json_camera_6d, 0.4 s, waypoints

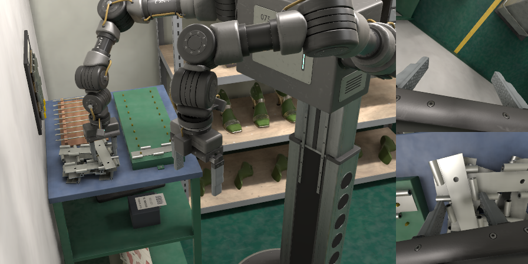R -316 73 1835, 2 84 54, -92 23 -32, 60. L -2 92 1137, 2 84 54, 66 39 -64, 110. Base. Camera 1105, -2 -84 -54
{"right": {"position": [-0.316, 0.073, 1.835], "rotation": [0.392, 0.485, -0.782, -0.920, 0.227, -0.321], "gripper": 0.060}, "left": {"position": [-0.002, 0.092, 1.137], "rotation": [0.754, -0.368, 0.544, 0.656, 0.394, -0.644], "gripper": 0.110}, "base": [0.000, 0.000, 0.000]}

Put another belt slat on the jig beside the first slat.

{"right": {"position": [-0.313, 0.053, 1.825], "rotation": [0.392, 0.485, -0.781, -0.920, 0.227, -0.321], "gripper": 0.048}, "left": {"position": [-0.002, 0.092, 1.138], "rotation": [0.754, -0.368, 0.544, 0.656, 0.394, -0.643], "gripper": 0.110}, "base": [0.000, 0.000, 0.001]}
